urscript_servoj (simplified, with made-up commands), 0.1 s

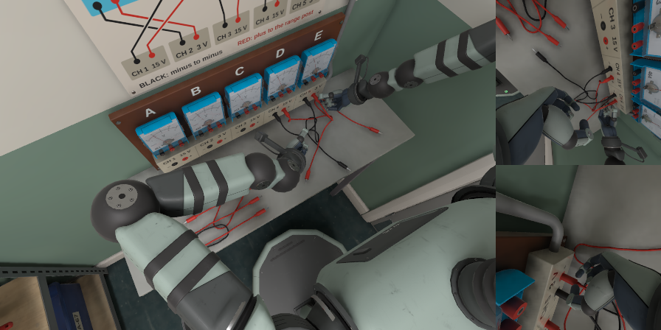R joints 114 43 12 103 -9 2 81, 534 -244 61, 58 76 -30, 1 -37 -93, 7, tips 11 25 90, 15 52 93, 5 38 52, -9 36 46. L joints 92 26 69 128 26 37 106, 412 -83 166, 48 -88 -6, -2 -8 100, 11, tips 14 -23 90, 15 -56 91, 5 -36 63, -9 -34 55. Torso joints 759. Base. Camera 194 201 762, 33 -18 -93, -49 -87 -1
right: servoj([1.9829, 0.7528, 0.2067, 1.7898, -0.1636, 0.0379, 1.4115])
right: rq_move(233)
right: set_thumb([0.011, 0.025, 0.090])
right: set_index([0.015, 0.052, 0.093])
right: set_middle([0.005, 0.038, 0.052])
right: set_ring([-0.009, 0.036, 0.046])
left: servoj([1.6143, 0.4619, 1.2059, 2.2288, 0.4546, 0.6421, 1.8536])
left: rq_move(221)
left: set_thumb([0.014, -0.023, 0.090])
left: set_index([0.015, -0.056, 0.091])
left: set_middle([0.005, -0.036, 0.063])
left: set_ring([-0.009, -0.034, 0.055])
set_torso([0.759])
set_base([0.000, 0.000, 0.0000])

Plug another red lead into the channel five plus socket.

right: servoj([2.0528, 0.8133, 0.1420, 1.8530, -0.1666, 0.0332, 1.3522])
right: rq_move(218)
right: set_thumb([0.012, 0.022, 0.090])
right: set_index([0.014, 0.056, 0.092])
right: set_middle([0.005, 0.037, 0.056])
right: set_ring([-0.009, 0.035, 0.049])
left: rq_move(220)
left: set_index([0.014, -0.056, 0.091])
left: set_ring([-0.009, -0.034, 0.056])
set_base([0.000, 0.000, 0.0002])
